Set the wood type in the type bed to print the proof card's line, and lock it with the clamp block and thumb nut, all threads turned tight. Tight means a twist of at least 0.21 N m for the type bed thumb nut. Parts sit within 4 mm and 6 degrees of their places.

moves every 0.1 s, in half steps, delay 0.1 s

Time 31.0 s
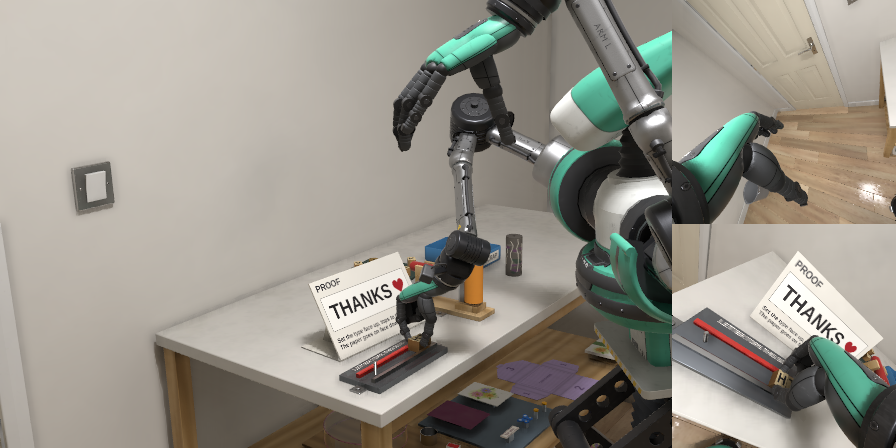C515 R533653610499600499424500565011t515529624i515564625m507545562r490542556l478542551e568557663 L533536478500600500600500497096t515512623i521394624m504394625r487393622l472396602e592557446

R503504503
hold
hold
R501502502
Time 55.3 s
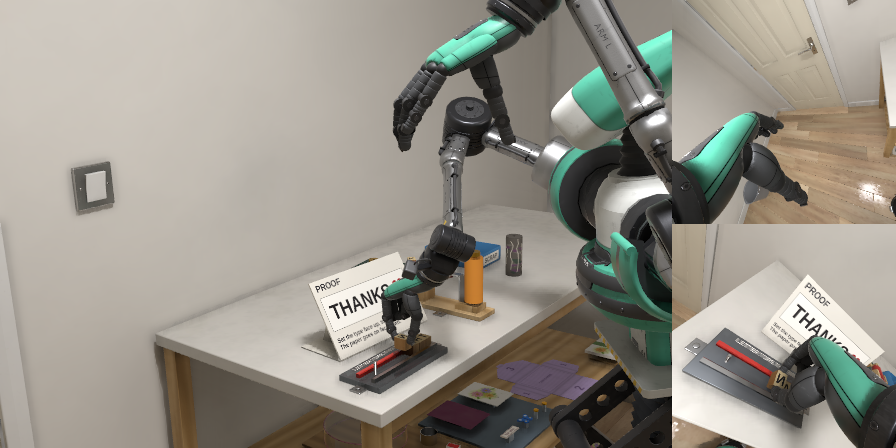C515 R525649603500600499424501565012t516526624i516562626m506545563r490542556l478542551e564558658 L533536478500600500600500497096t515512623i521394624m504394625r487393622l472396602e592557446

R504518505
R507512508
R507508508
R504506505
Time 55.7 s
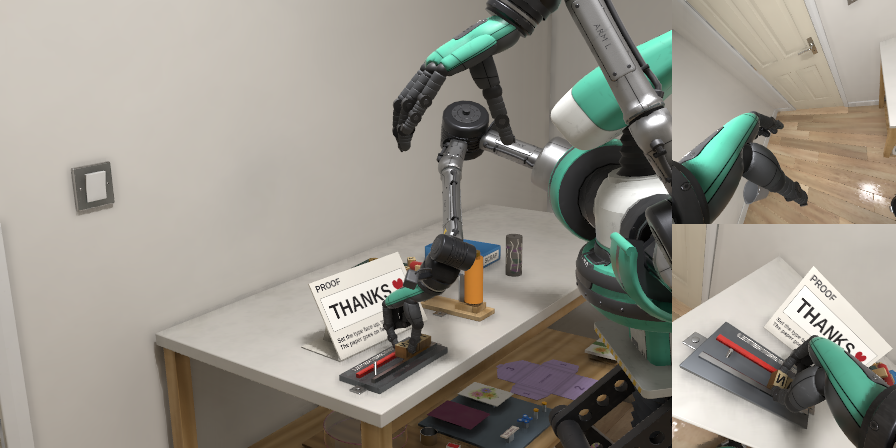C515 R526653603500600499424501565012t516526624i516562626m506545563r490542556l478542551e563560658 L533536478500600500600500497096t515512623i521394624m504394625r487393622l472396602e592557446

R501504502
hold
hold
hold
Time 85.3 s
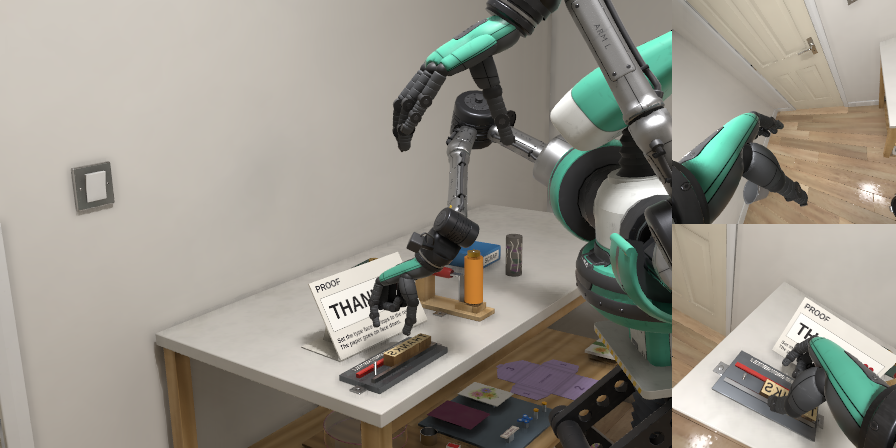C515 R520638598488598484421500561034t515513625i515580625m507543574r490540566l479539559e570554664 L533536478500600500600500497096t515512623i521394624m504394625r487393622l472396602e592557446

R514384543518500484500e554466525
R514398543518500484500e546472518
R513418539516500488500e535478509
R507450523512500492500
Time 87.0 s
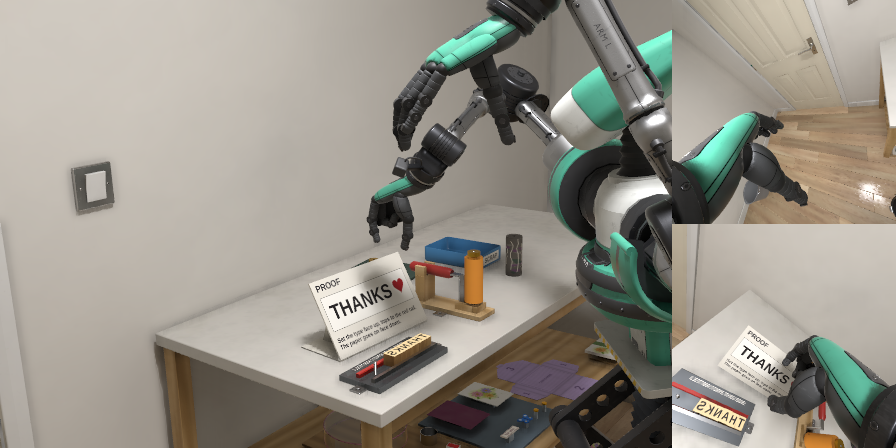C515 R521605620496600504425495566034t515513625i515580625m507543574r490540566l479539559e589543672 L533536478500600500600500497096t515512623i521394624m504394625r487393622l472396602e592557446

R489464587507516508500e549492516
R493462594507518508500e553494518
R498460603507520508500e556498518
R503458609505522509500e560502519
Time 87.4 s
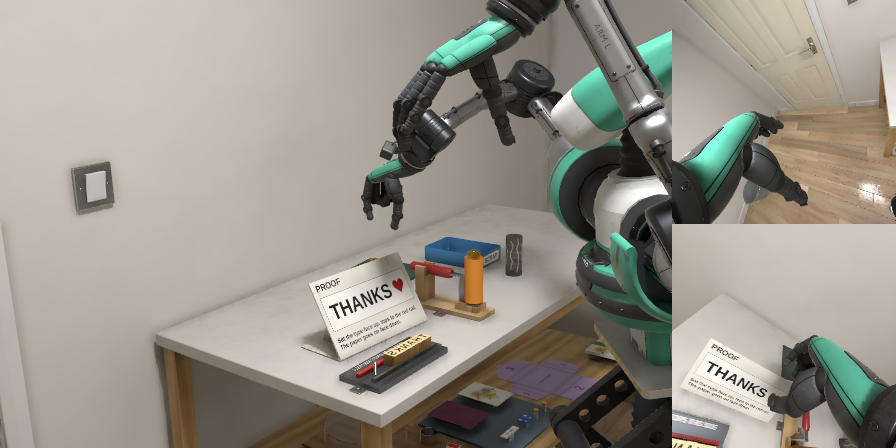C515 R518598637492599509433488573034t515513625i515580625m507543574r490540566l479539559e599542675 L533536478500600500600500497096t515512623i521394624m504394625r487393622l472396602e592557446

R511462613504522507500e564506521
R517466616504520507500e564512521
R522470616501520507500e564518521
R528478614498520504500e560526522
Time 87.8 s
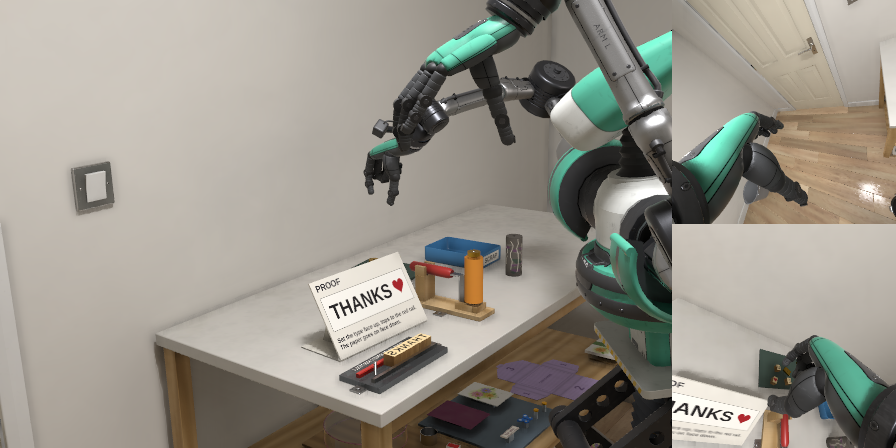C515 R519590660488599512445484582034t515513625i515580625m507543574r490540566l479539559e611543680 L533536478500600500600500497096t515512623i521394624m504394625r487393622l472396602e592557446

R533486610497518503500e557532522
R534498606494516502500e553538520
R533506598494514502500
R533518589492512499500
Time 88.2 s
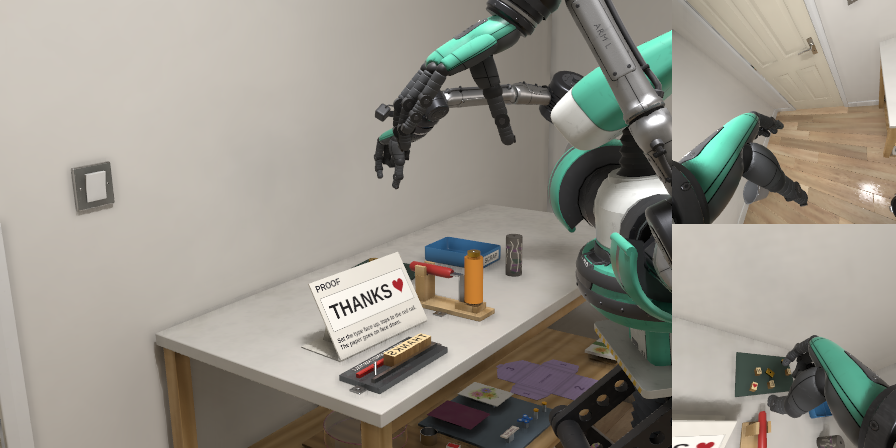C515 R525587682487599510456485588034t515513625i515580625m507543574r490540566l479539559e623550685 L533536478500600500600500497096t515512623i521394624m504394625r487393622l472396602e592557446

R529524578492508499500e533552519
R525532568490506498500e526554517
R518538556490502498500e515556517
R510544545490500495500e508556515
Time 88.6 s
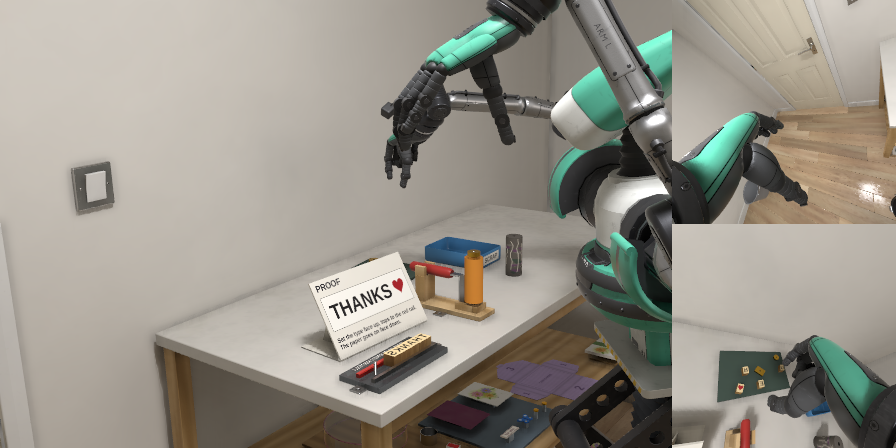C515 R530592698487599504461491592034t515513625i515580625m507543574r490540566l479539559e630560689 L533536478500600500600500497096t515512623i521394624m504394625r487393622l472396602e592557446

R501542534492496497500e499554514
R494544524493492495500e492552512
R489540515496490495500e488548511
R485540508498490494500e481542509
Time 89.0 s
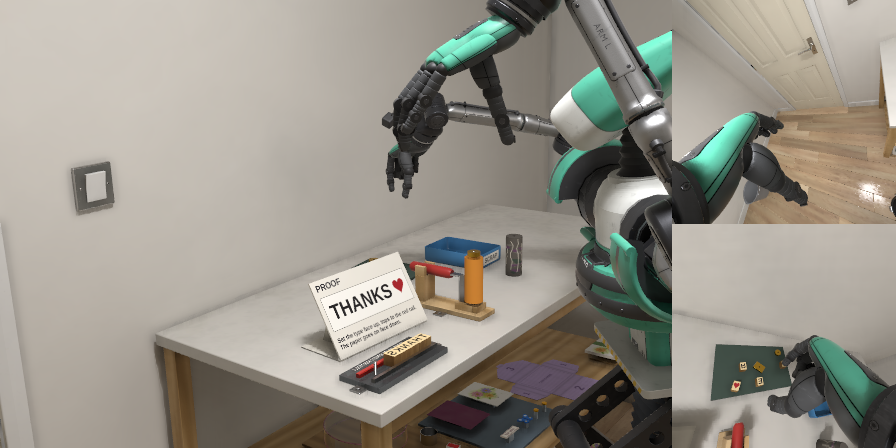C515 R531599705489599498459497591034t515513625i515580625m507543574r490540566l479539559e631571691 L533536478500600500600500497096t515512623i521394624m504394625r487393622l472396602e592557446

R480534504498488494500e477536507
R476528500498488494500e476528506
R475524496499486496500e473524505
R475520493502486496500e474518504
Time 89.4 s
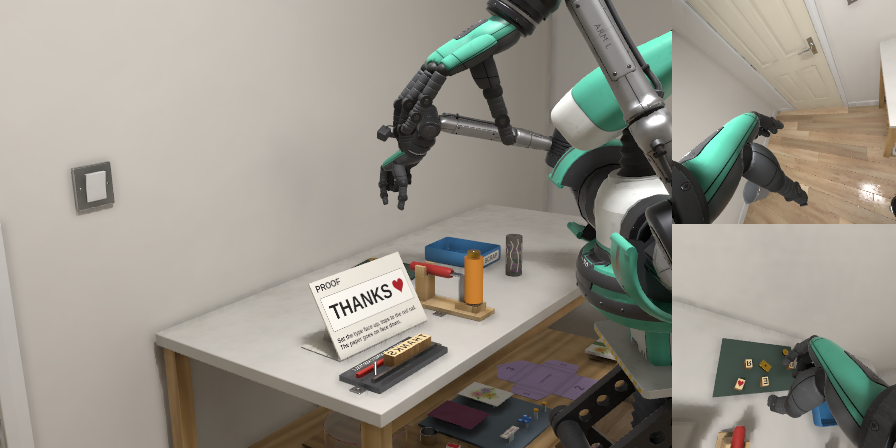C515 R528608706494600494451502587034t515513625i515580625m507543574r490540566l479539559e626579693 L533536478500600500600500497096t515512623i521394624m504394625r487393622l472396602e592557446

R475514493505488496500e474514504
R476512491505488496500e479510503
R478508493505490496500e480508502
R481506493503490497500e482504500
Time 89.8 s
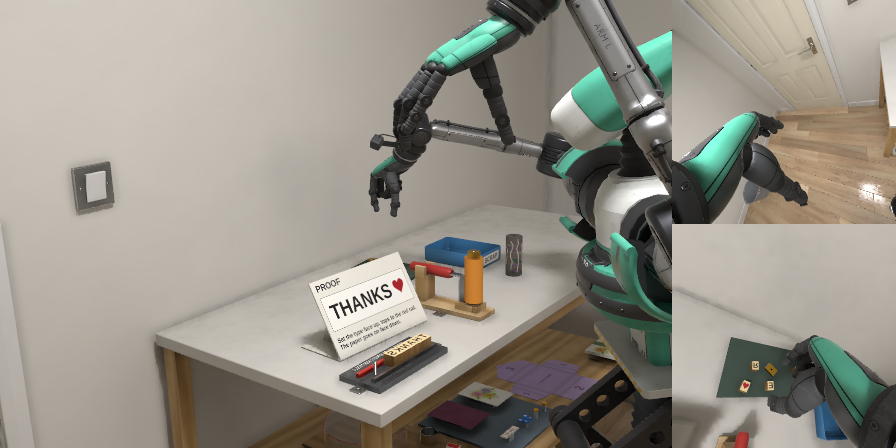C515 R523611705497600496444502583034t515513625i515580625m507543574r490540566l479539559e622582693 L533536478500600500600500497096t515512623i521394624m504394625r487393622l472396602e592557446

R482502495504492499500e483502499
R486500496504492499500e486502499
R489498496504494499500
R492500497503496497500
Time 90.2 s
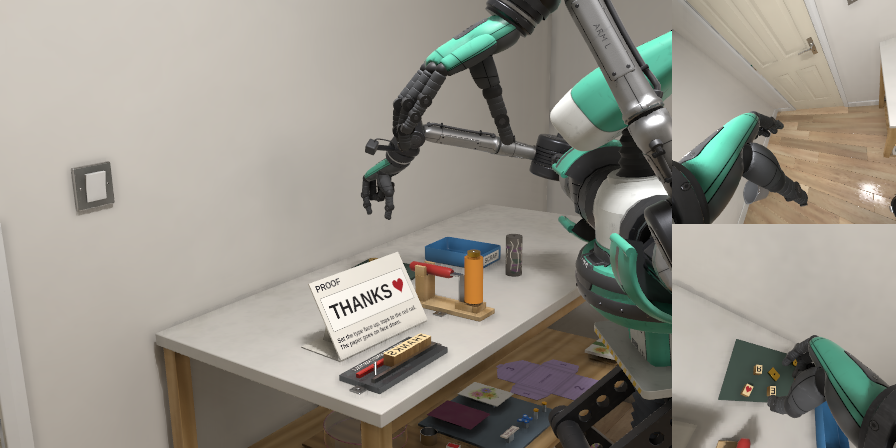C515 R519612704499600499439501579034t515513625i515580625m507543574r490540566l479539559e618582693 L533536478500600500600500497096t515512623i521394624m504394625r487393622l472396602e592557446

R496498498502498499500
R497500500
hold
hold
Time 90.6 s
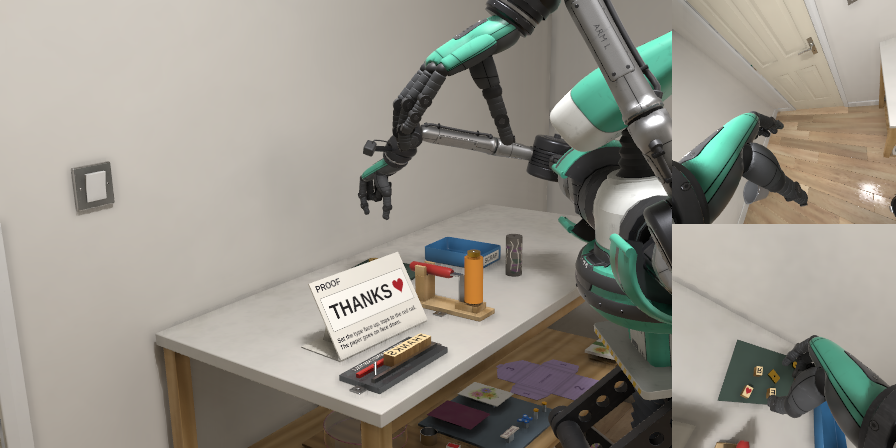C515 R518612703500600500437500578034t515513625i515580625m507543574r490540566l479539559e617583693 L533536478500600500600500497096t515512623i521394624m504394625r487393622l472396602e592557446

R502504499
R502524499
R503550500
R501588502
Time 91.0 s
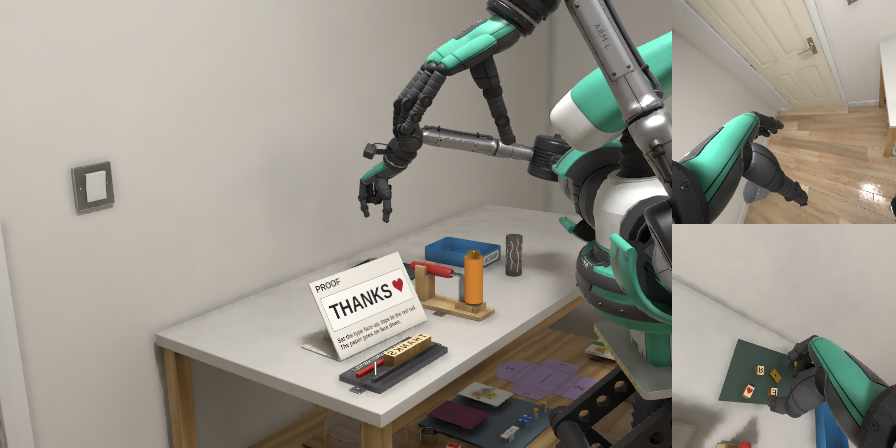C515 R518615703500600500437500578034t515513625i515580625m507543574r490540566l479539559e617583693 L533536478500600500600500497096t515512623i521394624m504394625r487393622l472396602e592557446

R501614502
R500622500
R500610500501500502500
R500586500
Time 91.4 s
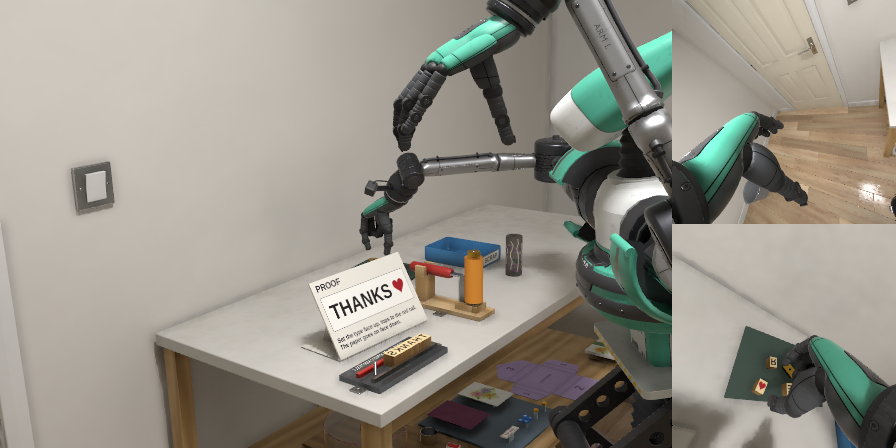C515 R518637703500600500437500578034t515513625i515580625m507543574r490540566l479539559e619584693 L533536478500600500600500497096t515512623i521394624m504394625r487393622l472396602e592557446

R502560499
R500532500
hold
R500500500
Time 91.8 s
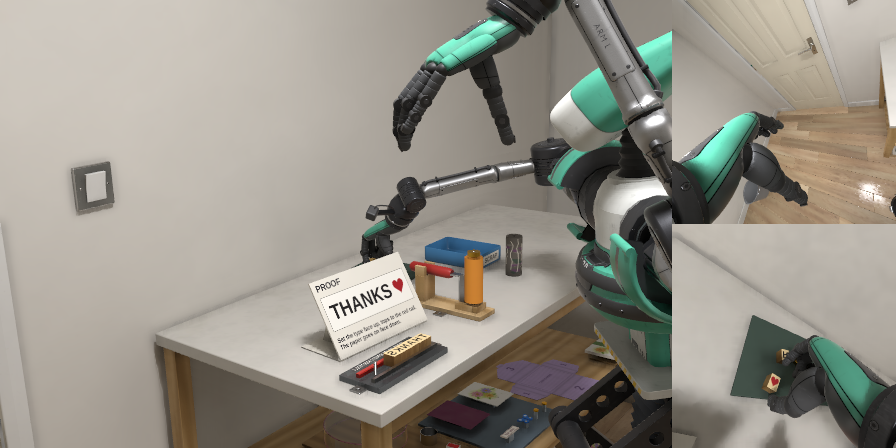C515 R518648703500600500437500578034t515513625i515580625m507543574r490540566l479539559e618585693 L533536478500600500600500497096t515512623i521394624m504394625r487393622l472396602e592557446

hold
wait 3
R501512502500498500500t500505500i500495500
R504522502
R504530502500498500500t500505500i500495500
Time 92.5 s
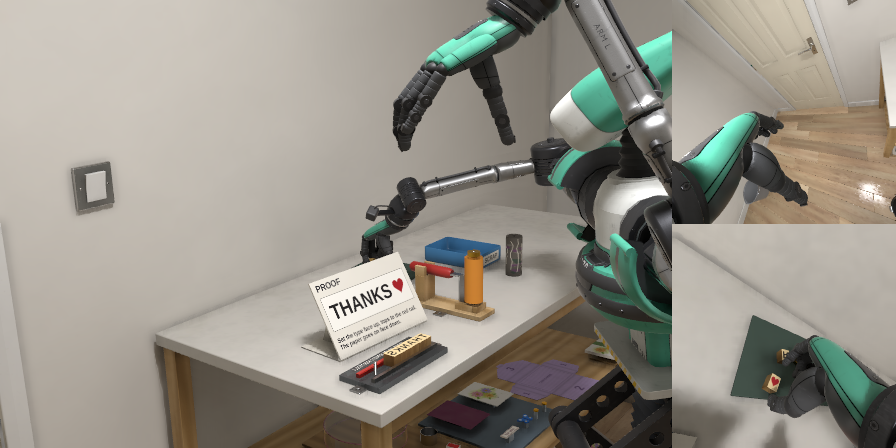C515 R518648703500600500437500578032t515514625i515579625m507543574r490540566l479539559e618585693 L533536478500600500600500497096t515512623i521394624m504394625r487393622l472396602e592557446

R503528500t500504500i500495500
R500520500t500504500i500495500
R500512500t500504500i500495500
Rt500505500i500495500
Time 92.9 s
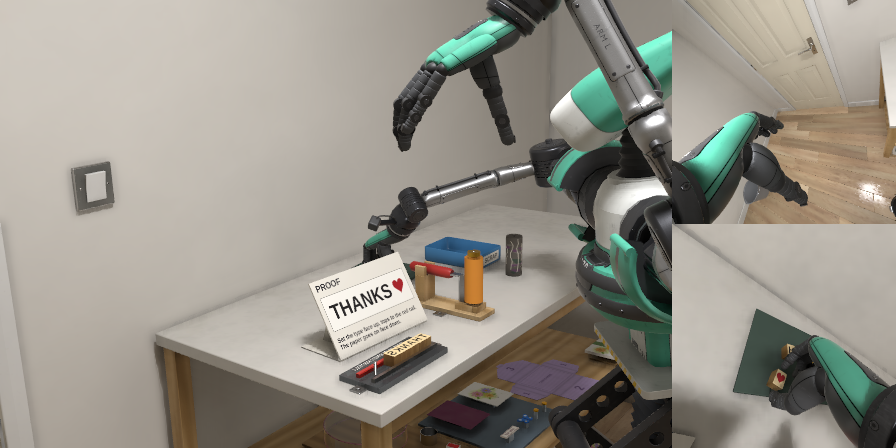C515 R519654704500600500436500577023t515520625i515572626m507543574r490540566l479539559e618585693 L533536478500600500600500497096t515512623i521394624m504394625r487393622l472396602e592557446

Rt500505500i500494500
Rt500505500i500494500
Rt499505500i500494500
Rt499505500i500494500
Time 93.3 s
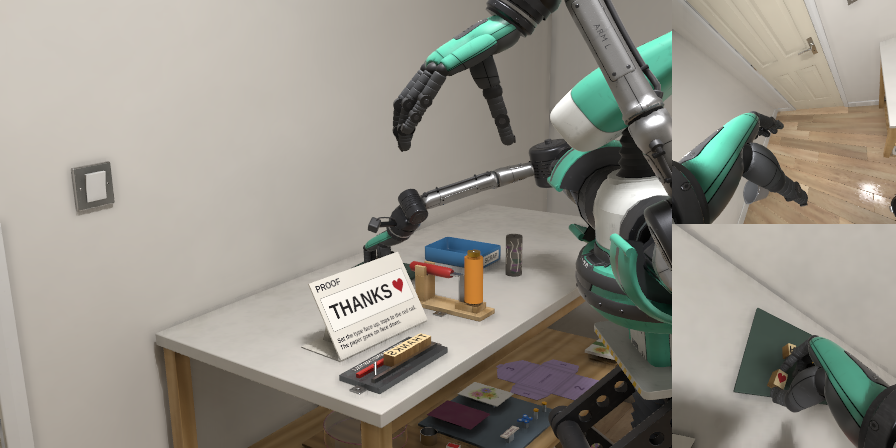C515 R519654704500600500436500577014t516525625i515566626m507543574r490540566l479539559e618586693 L533536478500600500600500497096t515512623i521394624m504394625r487393622l472396602e592557446

Rt500504499i501495499
R500496500t501511497i502489496m500500497r500501498l500501498
R500490500t502517495i503483494r500500497l501500497
R500472500t502518494m500500497r500500497l501501497
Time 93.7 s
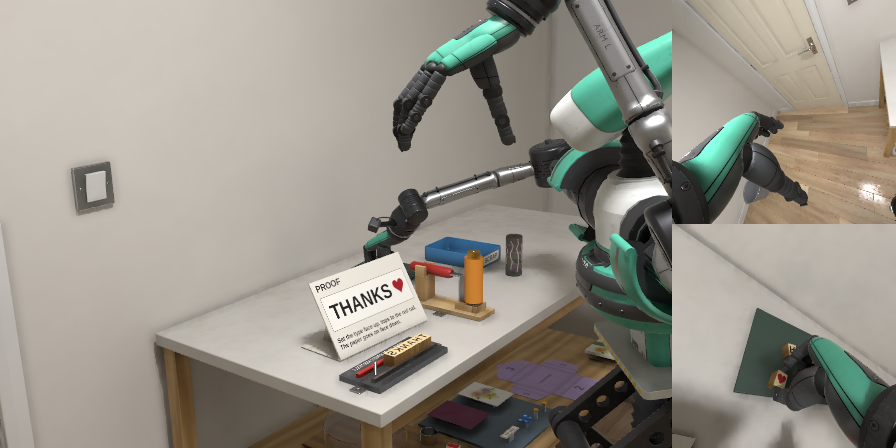C515 R519654704500600500436500577012t515526625i516563626m507544574r490540566l478539559e618586693 L533536478500600500600500497096t515512623i521394624m504394625r487393622l472396602e592557446

R500458500t502519494i503483494m500500497r500500497l501501497
R500456500t502518495m500500497r500500497
R500468500i502482494m500500497r500500497l500500498
R500482500m500500497r500500497l500500498
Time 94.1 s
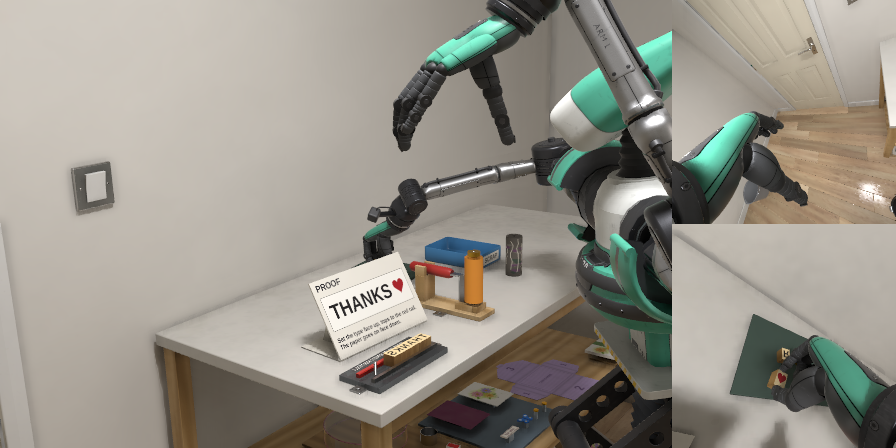C515 R519648704500600500436499577011t515528624i516563626m507544570r490540561l479540555e619585693 L533536478500600500600500497096t515512623i521394624m504394625r487393622l472396602e592557446

hold
Rm500500497r500501497l500501498
hold
Rm500500497l500501498
hold
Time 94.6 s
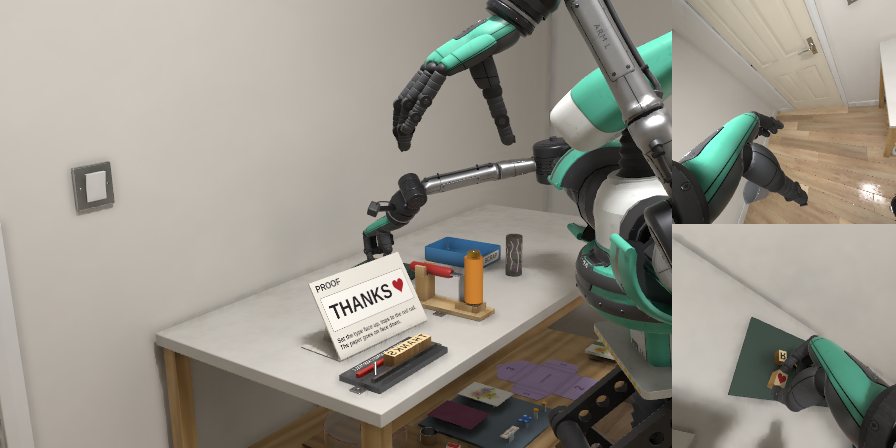C515 R519645704500600500436500577011t515528624i515563625m507544565r490541557l478541552e619584693 L533536478500600500600500497096t515512623i521394624m504394625r487393622l472396602e592557446

Rm500501498r500501499l500501499
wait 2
R500474497r499502499
R501444492
R499410474498498501500
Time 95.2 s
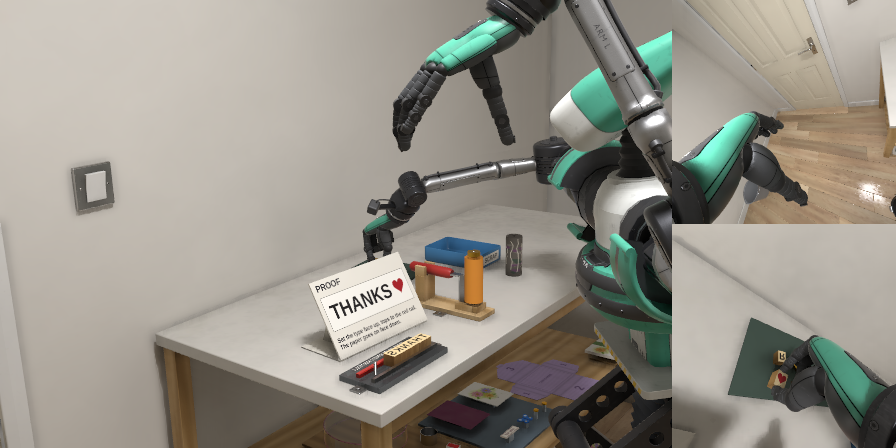C515 R519642703500600500436499577011t515528624i515563625m507545563r490543556l478542551e619584693 L533536478500600500600500497096t515512623i521394624m504394625r487393622l472396602e592557446

R500394452499496498500
R498392425499496498500
R495402400500496500500
R495420382500494500500
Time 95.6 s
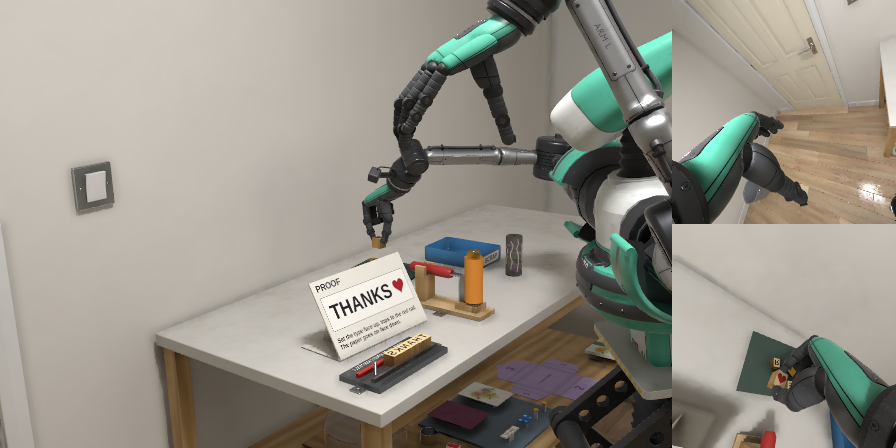C515 R519623692500600500435500576011t515528624i515563625m507545563r490543556l478542551e619583693 L533536478500600500600500497096t515512623i521394624m504394625r487393622l472396602e592557446

R495434371
R495452364499494498500e427502492
R493464359499492498500
R494476356502492499500
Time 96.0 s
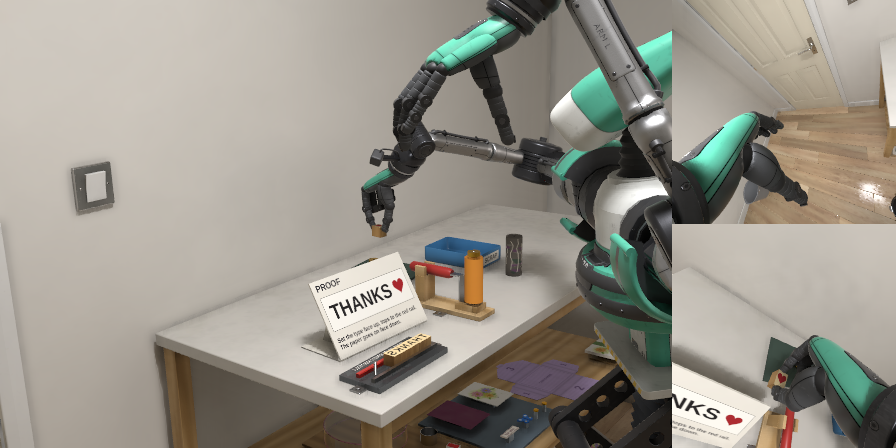C515 R518611667499600500432500573011t515528624i515563625m507545563r490543556l478542551e608584692 L533536478500600500600500497096t515512623i521394624m504394625r487393622l472396602e592557446

R495488355502494499500
R494500356500494500500
R494510356499492498500e400496453
R495524358499492498500e407474446 Le507496499
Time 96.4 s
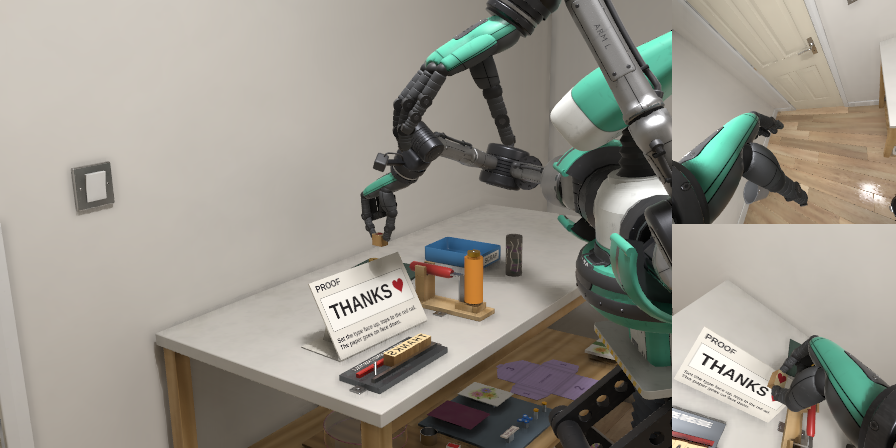C515 R517609639499600500429499570011t515528624i515563625m507545563r490543556l478542551e589585686 L533536478500600500600500497096t515512623i521394624m504394625r487393622l472396602e592557446

R495534361500494500500e413454438
R496546365498494501500e423446434
R497562372498494501500e428444425
R497580388499494498500e435470426
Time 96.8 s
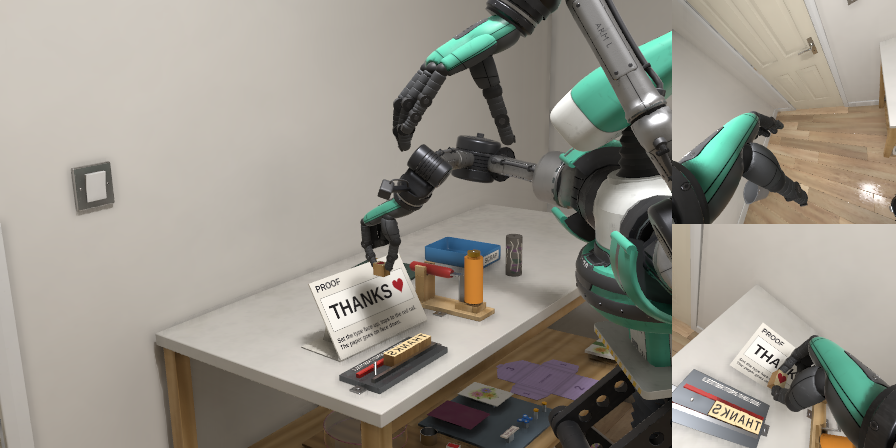C515 R516617611499600500426499567011t515528624i515563625m507545563r490543556l478542551e571578674 L533536478500600500600500497096t515512623i521394624m504394625r487393622l472396602e593556446

R495594403499494498500e440504425
R496602429e454532445
R499598453e467540457
R500582476498498501500
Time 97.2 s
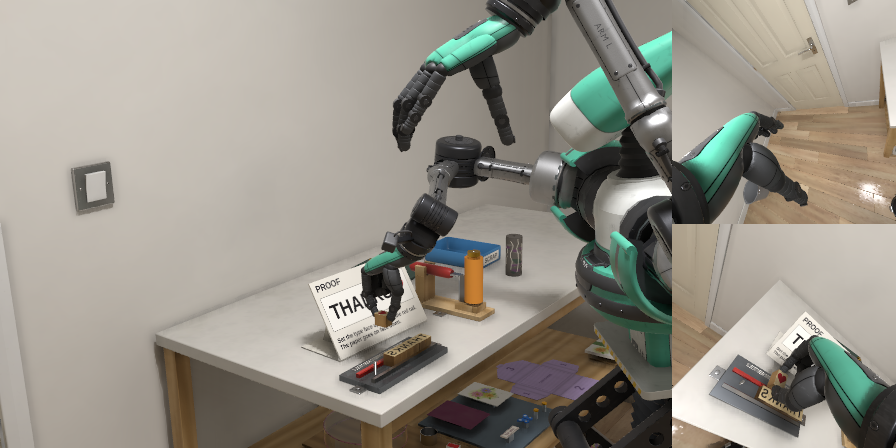C515 R516635593500600501424500565011t515528624i515563625m507545563r490543556l478542551e559576659 L532536478500600500600500497096t515512623i521394624m504394625r487393622l472396602e593557446

R501560489
R500532497
hold
R500500500
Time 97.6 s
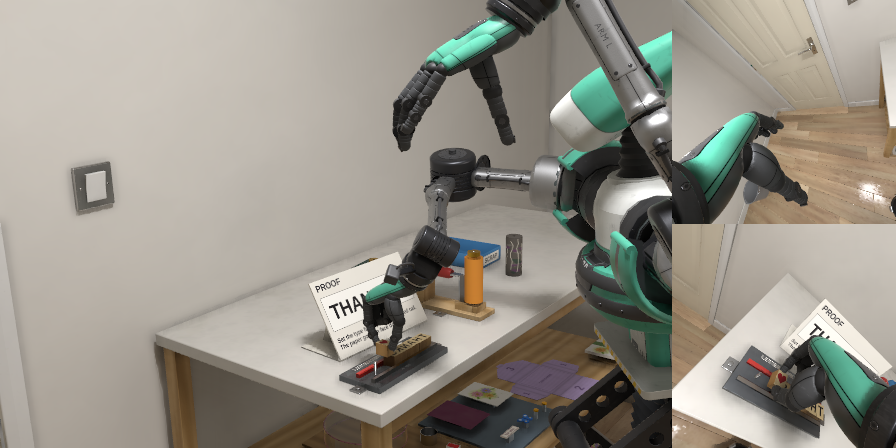C515 R516646591500600500423500564011t515528624i515563625m507545563r490543556l478542551e557582656 L533536478500600500600500497096t515512623i521394624m504394625r487393622l472396602e593557446

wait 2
R498510501
R495522504
R497528503
R498526501
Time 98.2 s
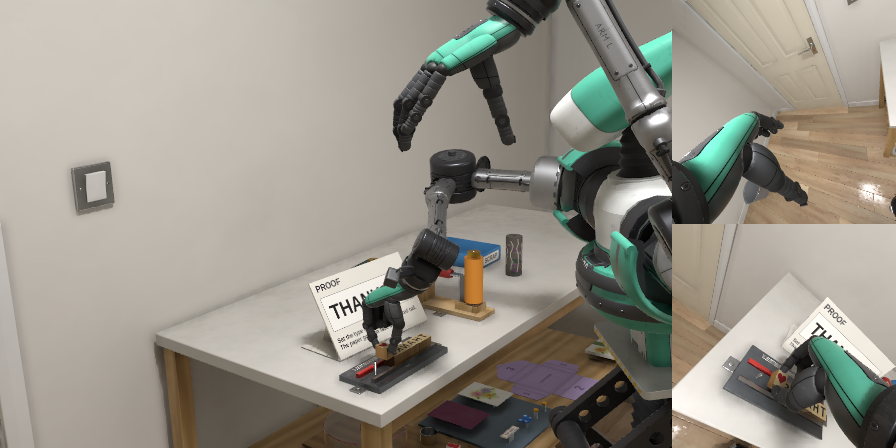C515 R515648591500600500423500564011t515528624i515563625m507545563r490543556l478542551e557583656 L533536478500600500600500497096t515512623i521394624m504394625r487393622l472396602e593557446

R503522503
R505518506
R507512508
R507508508
